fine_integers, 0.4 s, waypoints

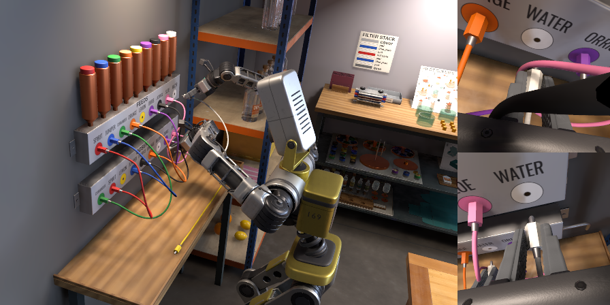R 584 -286 383, 76 5 -65, 7 -100 1, 17. L 573 -145 194, 77 -7 -64, 6 -98 18, 17. Base. Camera -162 1294 1038, 29 -84 -46, -92 -37 10
58429,-28647,38302,-28298,-1009,-13114,1731,57328,-14492,19443,27205,1981,12676,1731,0,0,0

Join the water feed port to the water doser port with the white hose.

59889,-28537,38329,-28302,-959,-13124,31,58815,-14095,19395,27178,1962,12806,31,5,-2,1
